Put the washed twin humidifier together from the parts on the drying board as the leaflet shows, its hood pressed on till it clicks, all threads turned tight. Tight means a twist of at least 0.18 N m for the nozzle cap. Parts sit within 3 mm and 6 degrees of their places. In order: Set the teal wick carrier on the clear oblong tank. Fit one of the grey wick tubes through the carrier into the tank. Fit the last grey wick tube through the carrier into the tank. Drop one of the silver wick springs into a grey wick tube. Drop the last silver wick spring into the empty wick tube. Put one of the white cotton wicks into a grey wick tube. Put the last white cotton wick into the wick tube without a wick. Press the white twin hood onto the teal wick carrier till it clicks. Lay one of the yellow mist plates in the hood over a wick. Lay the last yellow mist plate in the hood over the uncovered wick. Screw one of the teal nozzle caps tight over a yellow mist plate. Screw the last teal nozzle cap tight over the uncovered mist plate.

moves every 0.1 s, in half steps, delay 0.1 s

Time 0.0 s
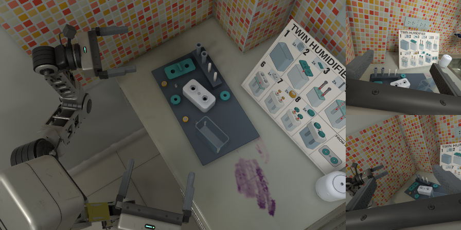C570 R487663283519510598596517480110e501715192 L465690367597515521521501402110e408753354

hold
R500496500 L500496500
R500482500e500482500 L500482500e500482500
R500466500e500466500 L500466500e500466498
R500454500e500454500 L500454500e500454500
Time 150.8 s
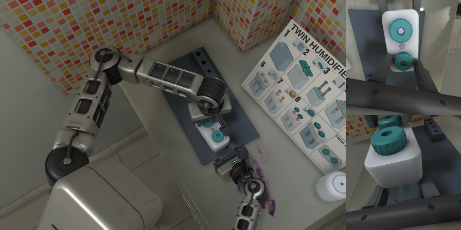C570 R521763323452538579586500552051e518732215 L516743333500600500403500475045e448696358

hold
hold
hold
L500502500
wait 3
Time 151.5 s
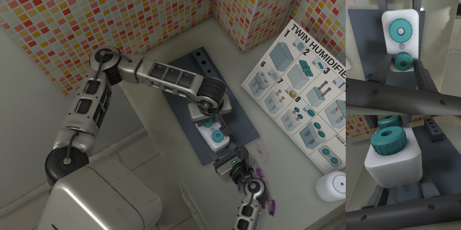C570 R521763323452538579586500552051e518732215 L515743333500600500403500475045e448696358

L500500500500500500460
L500500500500500500460
L500500500500500500460
L500500500500500500490
L500500500500520500490
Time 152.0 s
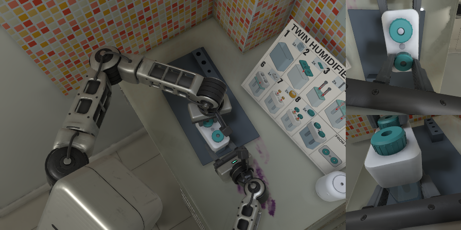C570 R521763323452538579586500552051e518732215 L515743333500600500403500475035e448696358

L500500500500556500490
L500500500500582500500
L500500500500590500500
L500500500500590500500
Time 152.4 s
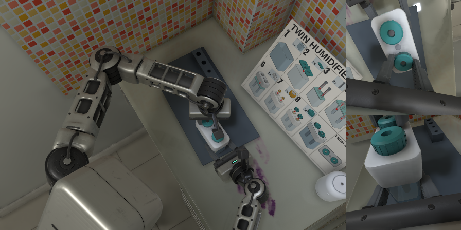C570 R521763323452538579586500552051e518732215 L515743333500600500400500510035e448696358

L500500500500590500500e500490502
L500500500500590500500
L500500500500592500500
L500500500500586500500
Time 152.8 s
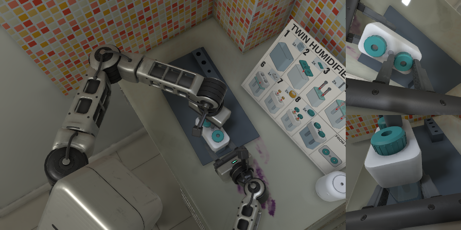C570 R521763323452538579586500552051e518732215 L515743333500600500428500569035e448694358

L500500500500576500500
L500500500498570500500
L500500500498568500500
L500500500500562500500
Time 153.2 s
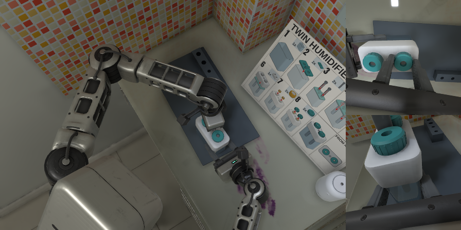C570 R521762323452538579586500552051e518732215 L515743333500600500477500597035e448694358

L500500500500552500500
L500500498500536500500
hold
hold
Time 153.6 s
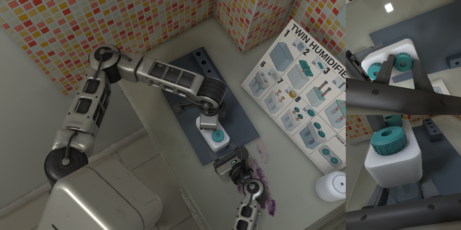C570 R521763323454538580586500550051e518732214 L515743333500600500511500599035e448694358

hold
R500500498500496500529 L502500498498504500515
hold
R500500500
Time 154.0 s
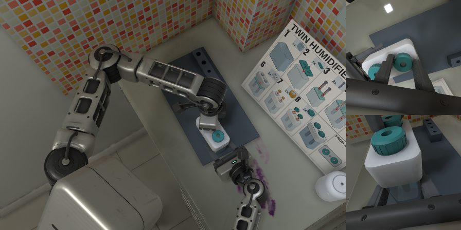C570 R521763323453538580586499551057e518732214 L515743333500600500513500599050e448694358

hold
R505496493 L498490502
R514490479 L500470502
R523484464 L493452495
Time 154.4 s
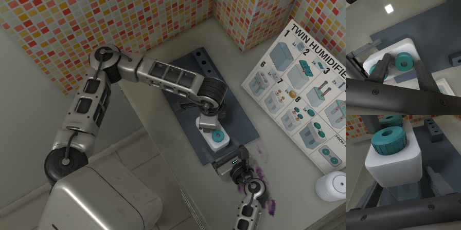C570 R522762323452538579586500552080e518732214 L515743333499600499514501599050e448694358

R530478452 L481444488
R534472443e519508449 L462446478
R537470438 L442454468500500500500
R532474444 L437466465
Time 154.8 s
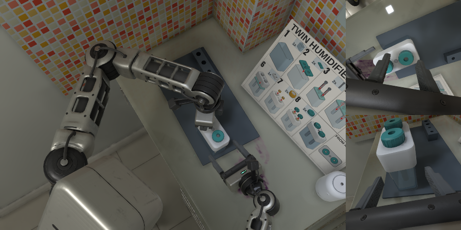C570 R528758313452538579586499552080e522733205 L511732330500600500514500599050e446690359

R525480457 L448476471
R517488476 L469486482
R508496490 L486494493
hold
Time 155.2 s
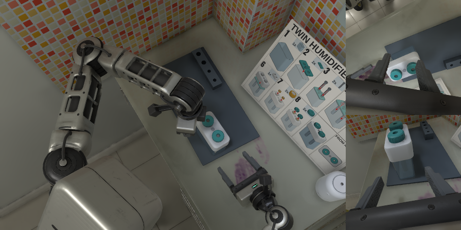C570 R533753304452538579586499552080e525733197 L501726324500600500514500599050e440688360

hold
hold
hold
hold
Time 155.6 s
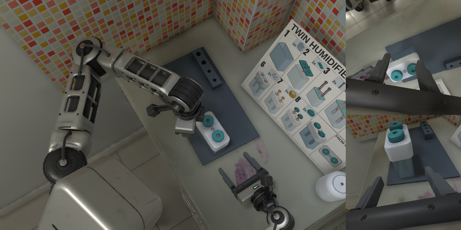C570 R533753303452538579585500552080e525733197 L500726324500600500514500599050e440688360

hold
hold
hold
hold
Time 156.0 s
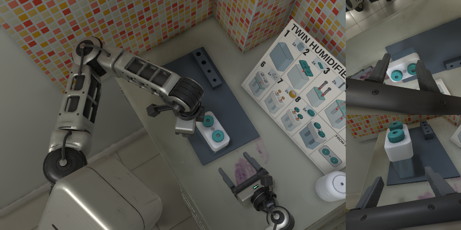C570 R533753304452538579585500552080e525733197 L500726324500600500514500599050e440688360

done
